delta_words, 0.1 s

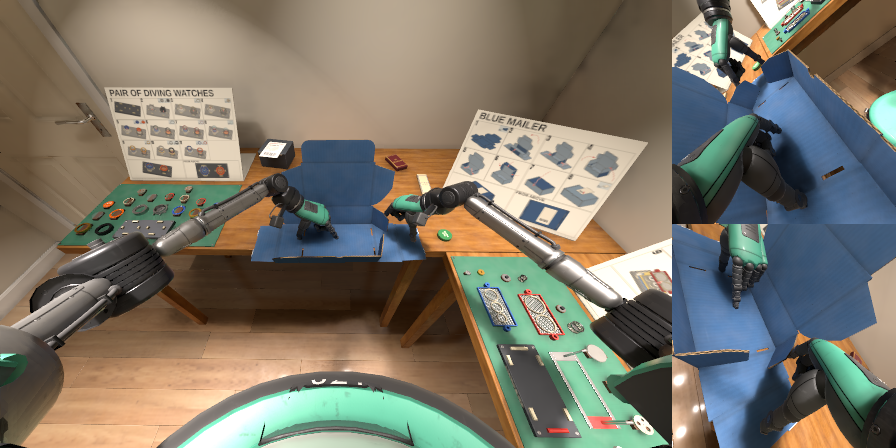R 188 520 447, -1 100 2, -65 -2 76, 70, tips 15 -12 123, 15 103 124, 6 43 74, -10 41 66, -22 39 59. L -56 556 436, 0 100 1, -100 0 -3, 69, tips 15 11 122, 15 -104 124, 6 -43 74, -10 -40 66, -21 -39 60. Base. Head 0 48. Camera 1449, 0 75 66, 100 0 0

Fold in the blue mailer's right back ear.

R left 40 up 1 near 9 tipnear 1 open 2t500500501i501505498m500500500r500500500l500500500 L left 4 down 15 near 4 tipnear 1 cw 1 tipleft 2 close 15t499496501i504513503m500500500r500500500l501500500 B500500500
